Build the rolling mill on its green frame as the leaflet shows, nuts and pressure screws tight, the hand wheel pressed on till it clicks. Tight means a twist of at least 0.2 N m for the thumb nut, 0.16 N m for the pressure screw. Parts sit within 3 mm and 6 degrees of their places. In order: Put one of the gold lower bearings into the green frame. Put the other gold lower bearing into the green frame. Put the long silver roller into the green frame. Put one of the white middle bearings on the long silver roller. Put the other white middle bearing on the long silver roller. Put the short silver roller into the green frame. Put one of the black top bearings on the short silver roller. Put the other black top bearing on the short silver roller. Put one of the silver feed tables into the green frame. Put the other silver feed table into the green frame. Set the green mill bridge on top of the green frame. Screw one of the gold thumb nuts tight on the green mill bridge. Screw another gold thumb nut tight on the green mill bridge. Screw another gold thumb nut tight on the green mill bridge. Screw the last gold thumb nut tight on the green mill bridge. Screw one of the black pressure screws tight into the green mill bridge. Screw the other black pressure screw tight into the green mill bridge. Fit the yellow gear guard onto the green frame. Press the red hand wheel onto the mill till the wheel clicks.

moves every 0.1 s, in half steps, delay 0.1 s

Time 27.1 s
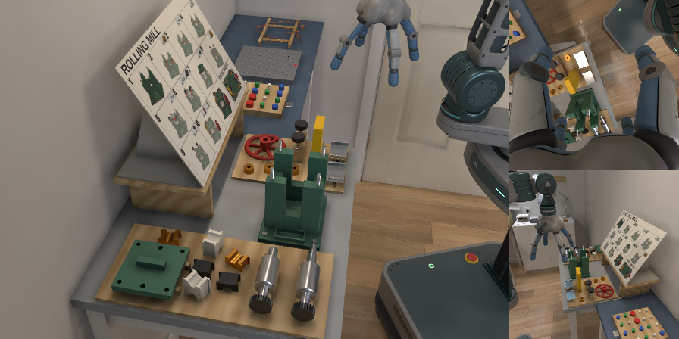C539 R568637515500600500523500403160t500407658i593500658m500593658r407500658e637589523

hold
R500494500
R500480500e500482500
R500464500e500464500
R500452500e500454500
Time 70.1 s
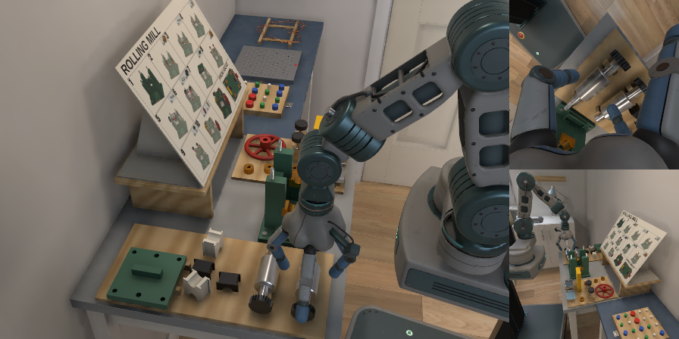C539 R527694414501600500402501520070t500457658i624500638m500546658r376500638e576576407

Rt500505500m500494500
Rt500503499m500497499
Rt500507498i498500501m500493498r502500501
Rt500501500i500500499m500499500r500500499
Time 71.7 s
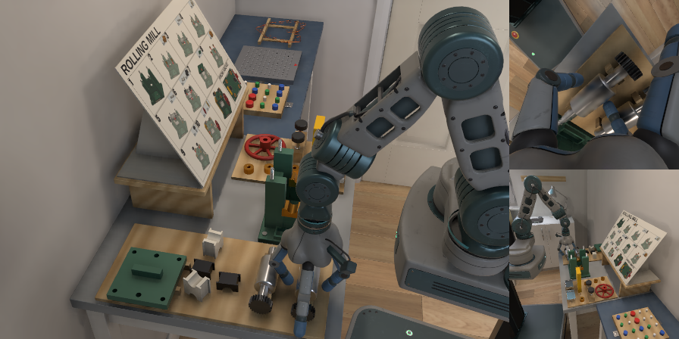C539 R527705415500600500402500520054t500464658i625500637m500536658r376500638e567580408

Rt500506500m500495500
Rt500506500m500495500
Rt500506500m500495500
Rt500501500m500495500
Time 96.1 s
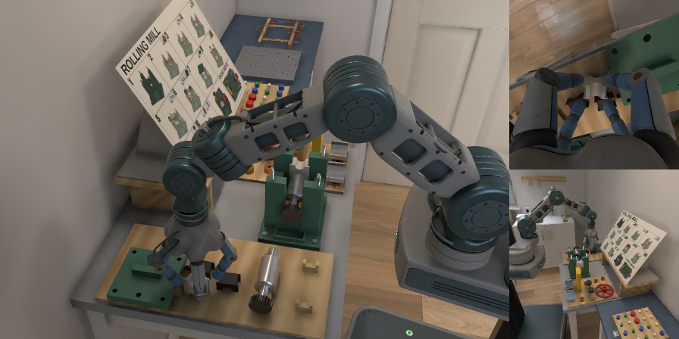C539 R474699413500600500480500598055t500463657i537500658m500537657r463500657e537598410

R500512500500502500500
hold
hold
Rt500504500i495500500m500495500r505500500
hold
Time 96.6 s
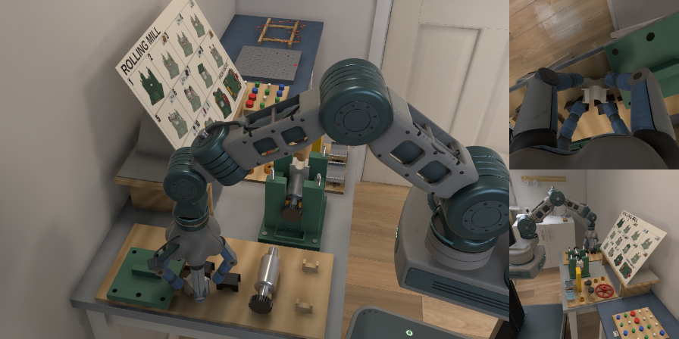C539 R474702413500600500482500598055t500463657i537500657m500537657r463500657e536599410

Rt500504500i495500500m500495500r505500500
Rt500504500i495500500m500495500r505500500
Rt500504500i499500500m500499500r505500500
Rt500501500i498500499m500498499r502500499
Rt500503498i493500497m500493497r506500497
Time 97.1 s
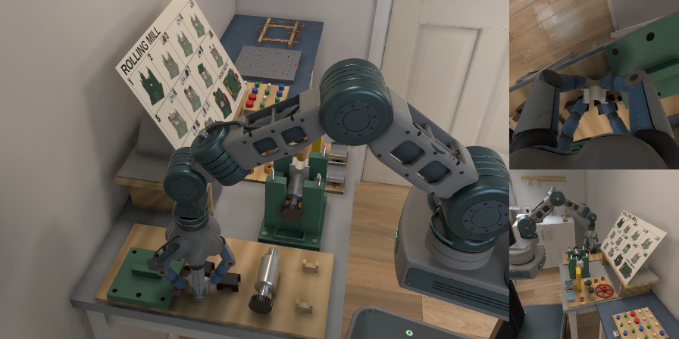C539 R474702413500600500482500598045t500468658i532500658m500532658r469500658e536599410

Rt500506497i488500495m500488495r511500495
Rt500508497i487500495m500487495r512500495
Rt500507498m500488496r511500496
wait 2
R500486500
R500470500
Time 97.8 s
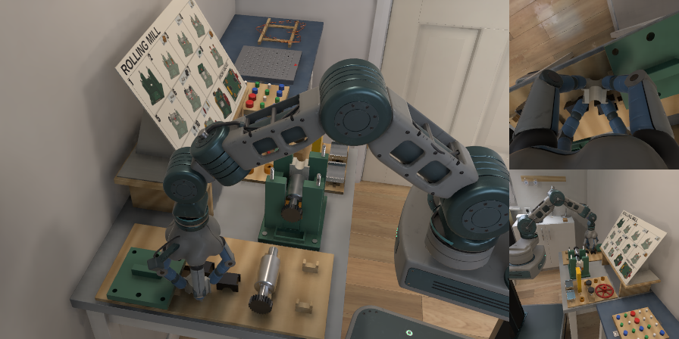C539 R474702413500600500482500598042t500469657i530500657m500530657r471500657e536599410

R500462500
R500466500
R500480500
hold
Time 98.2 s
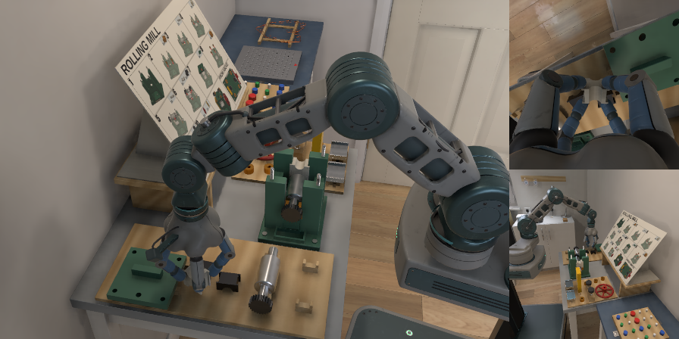C539 R474695413500600500482500598042t500469657i530500657m500530657r471500657e538596410

hold
R512490517500498500500
R528480535500494500500
R550464554500488500500
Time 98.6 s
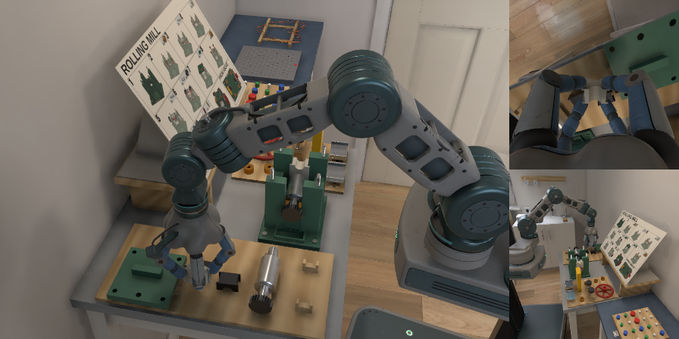C539 R475694414500600500481500598042t500469657i530500657m500530657r471500657e539595410

R566450563500484500500e564458518
R577438563500482500500e577456515
R583434559500480500500
R585434556501480498500
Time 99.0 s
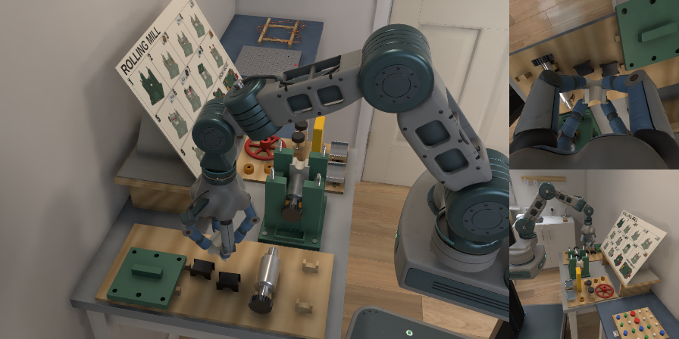C539 R485686425499600500473500596042t500469657i530500657m500530657r471500657e552587414

R585434554501480498500
R586436557499480497500
R586444563499478497500
R580460576502478496500
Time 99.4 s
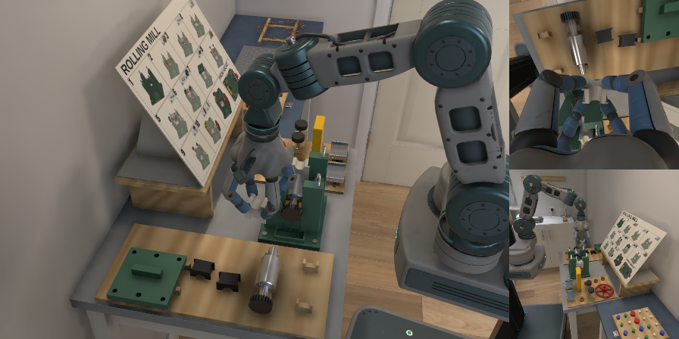C539 R506670438498600499457500591042t500469657i530500657m500530657r471500657e569578414

R571476580502480496500
R551492571499484497500
R533504554499490497500
R515506531501496498500
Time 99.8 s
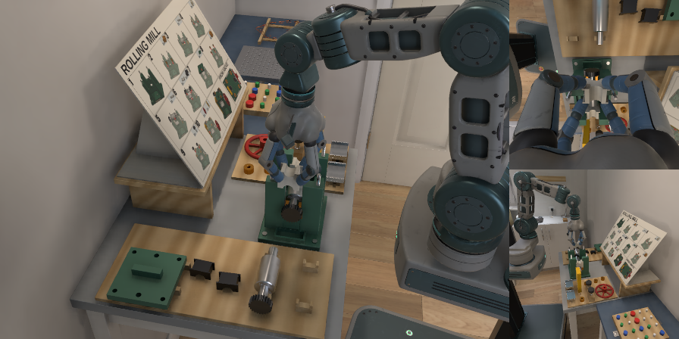C539 R520665453499600499445500583042t500469657i530500657m500530657r471500657e577575415

hold
hold
hold
hold
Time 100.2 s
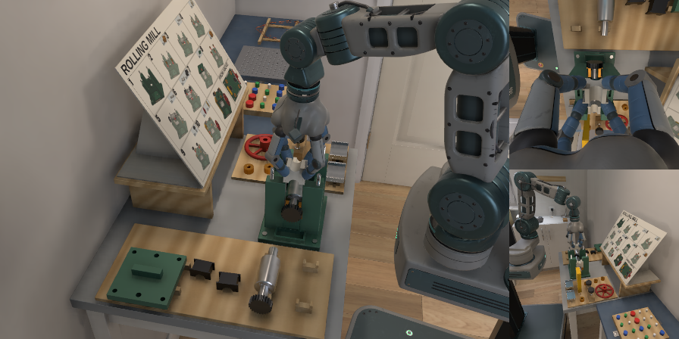C539 R522665457499600499443500582042t500469657i530500657m500530657r471500657e576575416

hold
R500508500
R500518500
R500530500
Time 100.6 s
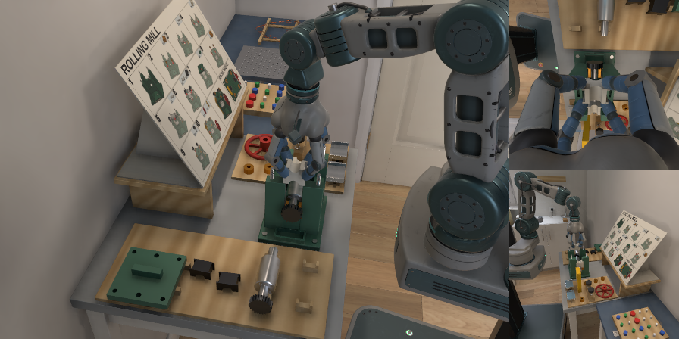C539 R522667457500600499443500582042t500469657i530500657m500530657r471500657e576575416

R500540500
R500550500
R500556500t500507497i489499496m501489496e489514515
R500554500
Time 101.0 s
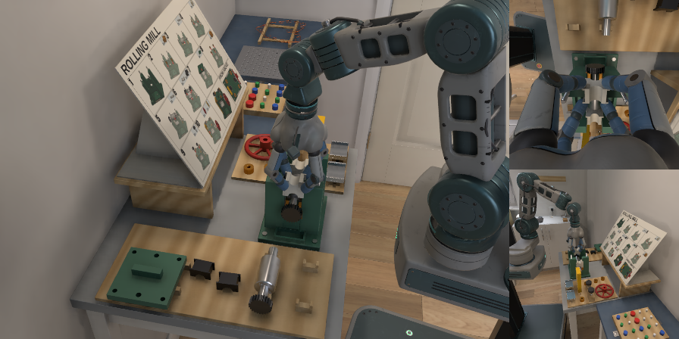C539 R522676457500600499443501582042t500469657i530500657m500530657r471500657e573576418

R502546501i489499496m501489496r510499496
R499528502i489499496m501489496r510499496
R500510500i489499496m501489496r510499497
Ri489499497m501489497r510499497
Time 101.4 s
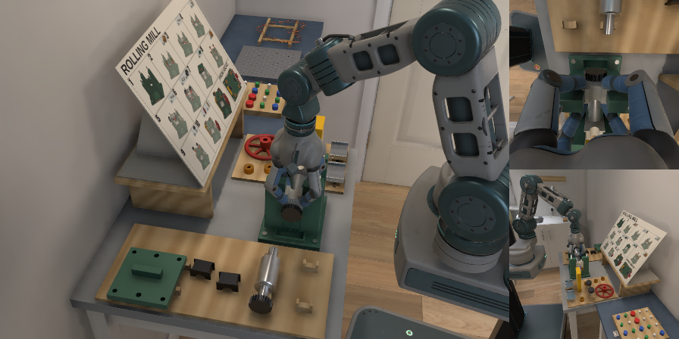C539 R522684457500600499443501582042t500469656i530500657m500530657r471500657e570579421

Ri489499496m501489496r510499497
Ri489499496m501489496r510499496
R500500500500498500500t500503499i494499498m501494498r505499498
Rt500501500i500500499m500500499r500500499
Rt500498500i502500500m500502500r498500500
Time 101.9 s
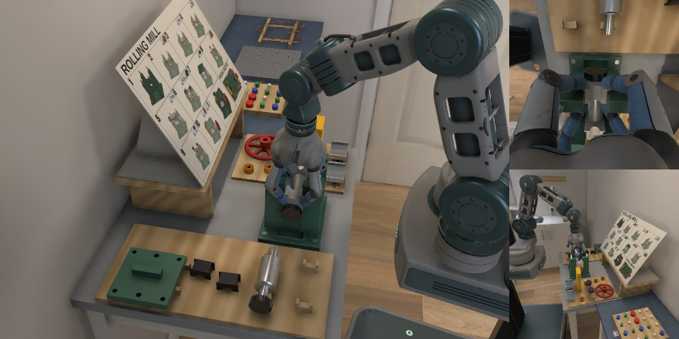C539 R522684457500600499443500582042t500469656i531500657m500530657r471500657e571579421

Rt500497500i503500500m500503500r497500500
Ri502500500
hold
R499490502t500501500
R499474502t500501500i501500500m500501500r498500500
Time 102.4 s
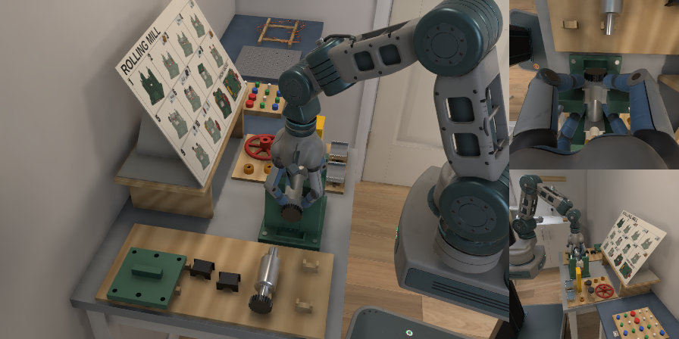C539 R522684457500600499443500582049t500466657i534500657m500534657r467500657e571579421

R500452500t500499500m500502500r497500500
R500430500i501500500
R500426500
R500440500t500499500i501500500
